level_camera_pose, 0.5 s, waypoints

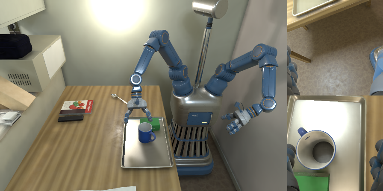R -17 686 788, 9 77 -63, -100 6 -7, 111, tips 0 -68 117, 15 65 118, -15 65 118. L 479 695 776, -81 58 -1, 15 22 96, 115, tips 0 72 116, 15 -71 117, -15 -71 117. Camera 833, 1 56 83, 100 -2 0
R496671447509577437400506493111t500500500i500500500m500500500 L620674444419558499515522596115t500500500i500500500m500500500

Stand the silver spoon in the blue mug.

R491674467512586450404498473073t500521499i500480499m500480499
